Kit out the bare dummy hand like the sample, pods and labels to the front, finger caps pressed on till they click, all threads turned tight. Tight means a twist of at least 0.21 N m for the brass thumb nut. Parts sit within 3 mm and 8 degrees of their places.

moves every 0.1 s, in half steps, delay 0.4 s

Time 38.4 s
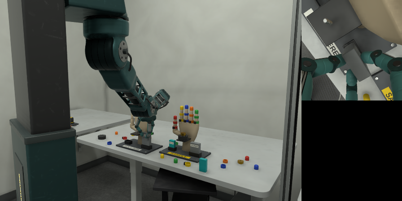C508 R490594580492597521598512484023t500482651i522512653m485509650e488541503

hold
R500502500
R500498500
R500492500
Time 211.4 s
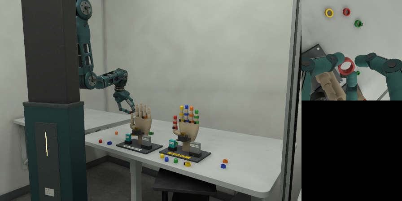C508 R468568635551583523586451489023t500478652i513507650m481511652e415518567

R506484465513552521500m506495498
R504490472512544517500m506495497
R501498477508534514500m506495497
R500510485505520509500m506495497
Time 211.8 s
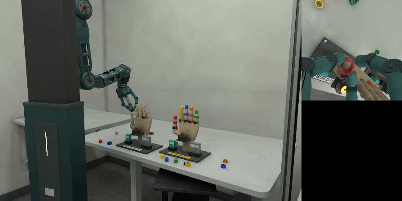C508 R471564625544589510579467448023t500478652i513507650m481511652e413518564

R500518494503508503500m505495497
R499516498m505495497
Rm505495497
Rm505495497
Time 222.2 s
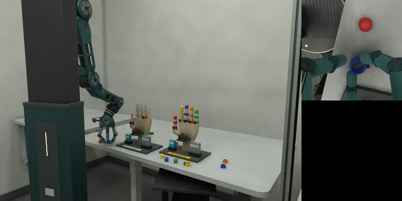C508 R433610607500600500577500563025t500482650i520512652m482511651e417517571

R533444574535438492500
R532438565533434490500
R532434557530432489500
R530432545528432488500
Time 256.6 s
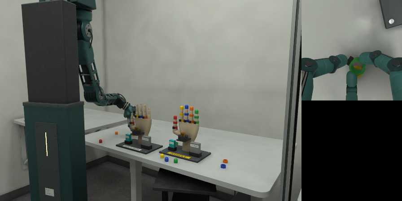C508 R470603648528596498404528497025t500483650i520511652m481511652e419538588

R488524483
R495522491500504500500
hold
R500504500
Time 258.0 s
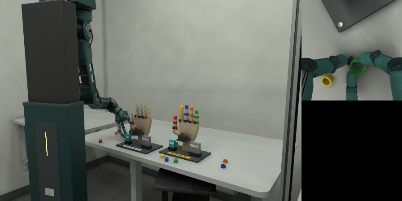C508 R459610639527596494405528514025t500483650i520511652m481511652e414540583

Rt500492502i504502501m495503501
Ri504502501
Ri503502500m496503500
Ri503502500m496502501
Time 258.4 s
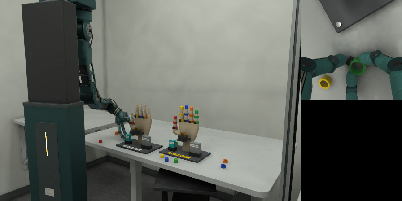C508 R459612639527596494405528514028t500480651i520512652m480511652e415540583

Rm496502501
hold
hold
R500490500
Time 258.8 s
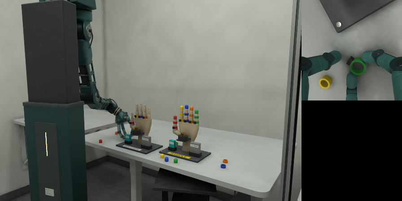C508 R459611639527596494405528514038t500472653i524514652m476514652e415540583

R500478500t500498499i502501500m495503501
R500466500504504501500i501500500m498501500
R499464498511512503500t500499500m501500500
R499476498524524510500i499500500
R500492500536538514500
R499500502543546516500
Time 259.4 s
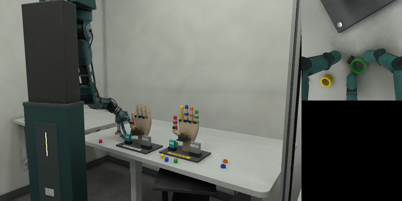C508 R459609639527596494405528514043t500472653i526515652m473515653e414540582

R499500504544552516500
R500500506544554514500
R500498506544554514500
R500496508546554513500
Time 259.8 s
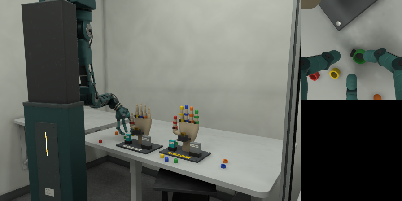C508 R459605639521598506407518533043t500471653i526515652m474515653e414541578

R500496506544556514500
R500498508541558513500
R500498508539560513500
R499498511539560513500
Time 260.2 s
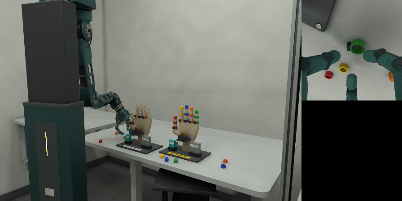C508 R459604641518594529426493567043t500471653i526515652m474515653e414542573

R498498509537560512500
R498500507533558513500
R498500507529556512500
R497502505527556513500
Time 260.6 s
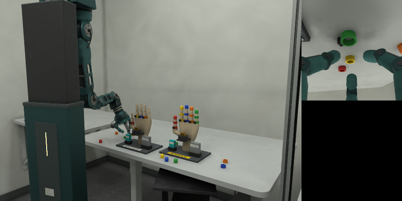C508 R459603643526584548460464584043t500471653i526515652m474515653e413543569

R497502503526554511500
R496500501524552511500
R497498503522552512500
R497496503521552515500
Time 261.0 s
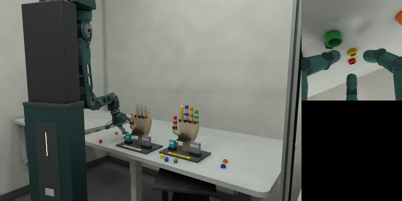C508 R459603645540574553499442581043t500471653i526515652m474515653e412543567

R497496503519554515500
R497494503519556515500
R497494503519558515500
R496492499520560519500
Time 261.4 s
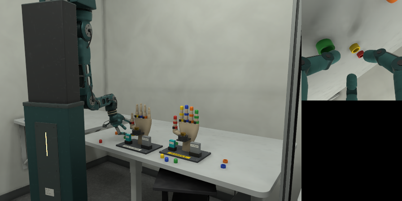C508 R458603645554569548533430564043t500471653i526515652m474515653e412543567

R494492500521564521500
R495492497521566523500
R494494495520566523500
R496494493518566526500
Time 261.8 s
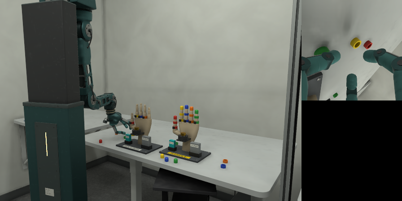C508 R458602646563570534561429535043t500471653i526515652m474515653e413543569

R495496491519566528500
R497498489517564528500
R498500486517564528500
R500498485517564530500
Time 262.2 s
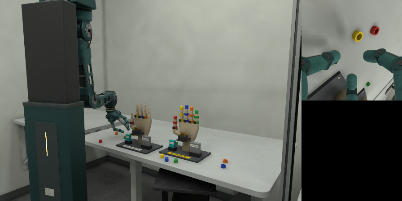C508 R457601645563576515578438492043t500471653i526515652m474515653e414542572

R499500484517564530500
R500500485516564533500
R500500487516562533500
R503498491518560532500
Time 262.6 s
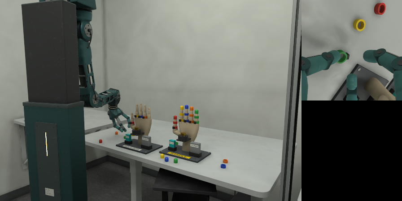C508 R455600642549587499575457449043t500471653i526515652m474515653e415542573

R503500491517558530500
R502502493514550527500
R503506495513538523500
R503514497508526514500
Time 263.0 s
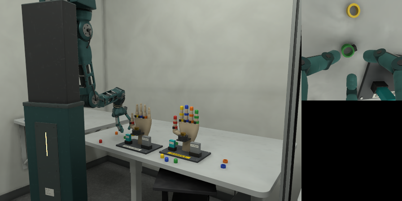C508 R455601639525596492551480416043t500471653i526515652m474515653e416542571

R501518498504514507500
R500512500501506502500
hold
R500500500500500500500
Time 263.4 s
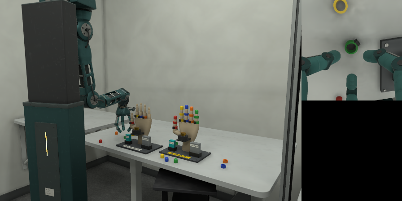C508 R455601638503600498520498402043t500471653i526515652m474515653e416543569

hold
hold
R500510500
R500522500500498500500
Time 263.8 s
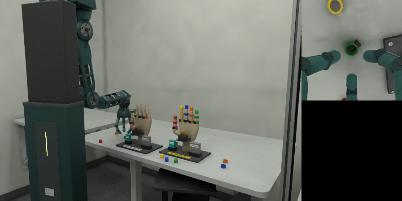C508 R455604638500600500513500401043t500471653i526515652m474515653e416543568

R500532500
R500536500
R500530500
R500520500
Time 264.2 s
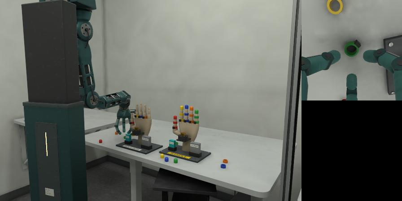C508 R455605637500600500513500401043t500471653i526515652m474515653e416543568

hold
hold
hold
Rt500505500i496498500m505497500
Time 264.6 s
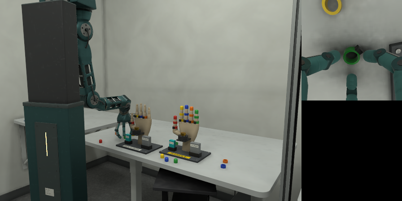C508 R455611637500600500514500401043t500471653i526515652m474515653e417543569

hold
Rt500505500i496498500m505497500
Rt500505500i496498500m505497500
Ri496498500
Rt500503499i496498499m505497498
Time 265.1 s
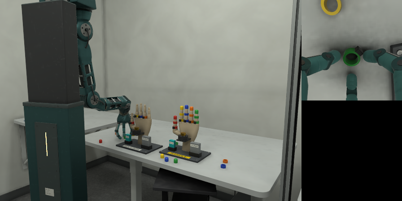C508 R455612637500600500514500401041t500472653i525514652m475514653e417543569

Rt500506497i492496496m507496496
Rt500505498i493496497m505497497
Rt500506498i492496497m505497498
hold
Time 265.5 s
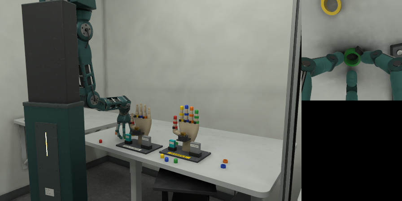C508 R455612637500600500514500401029t500478653i521512653m481511653e417543569

hold
Rt500506498
hold
R500494500t500505498i493496498m499501501
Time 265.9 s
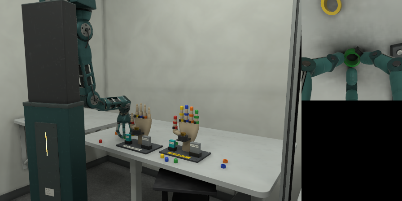C508 R455612637500600500514500401023t500478652i520512652m487507650e417543569

R500480500499498498500i494497498m498501501
R500470500498490492500t500504498i495497498m497501501
R502466499495476483500t500503499i496498498m497502501
R504466499494460473500
R506464500492450465500t500504499i494497498m499500500
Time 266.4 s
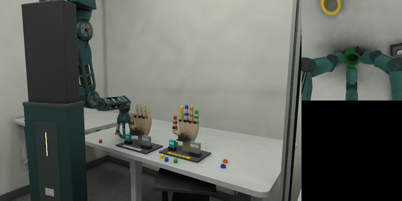C508 R455611637500600500514500401021t500479652i520512652m489506649e417543569

R511462503490444461500t500506498i493496497m502499499
R514460504490442461500i492496497
R515458508490442461500i493496497
R516458510490444459500t500505498
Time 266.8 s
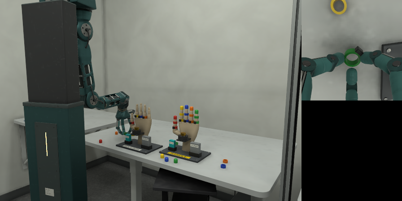C508 R455605637511599498529495404024t500478653i520512652m486508650e415543568

R518454511490444459500i494497498m499500501
R520452511490442461500t500504498
R520450511488442462500i495497498m499501501
R520450511488442460500t500503499
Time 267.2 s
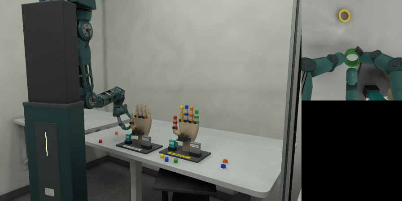C508 R459597638539592502561477424022t500479653i520512652m488507650e414543567

R522450512488442460500
R526450511488442462500t500504499
R528450508487442462500
R529452506484442461500
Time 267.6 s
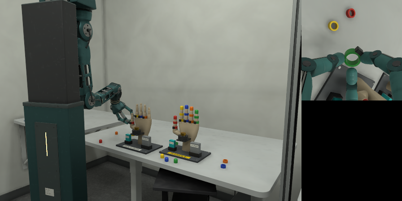C508 R463586641559579517576452455023t500479652i520512652m487508650e412543565

R528454502480444462500t500503499i496498499m499501501
R529456500479444465500m498501501
R529458500479444465500t500502499i497499499m498501501
R530460497477442465500m498501500
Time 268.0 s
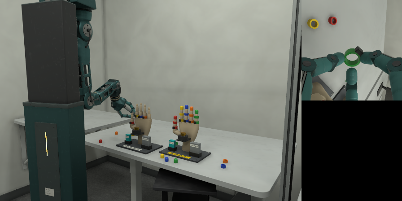C508 R469575644568563538570429491023t500478653i520512652m487508651e412543564

R532460495473442466500m498501500
R533460492471444467500t500502499
R532462488469446467500t500504498i495498498m501499499
R533464486465446469500t500506498i493496497m504498498
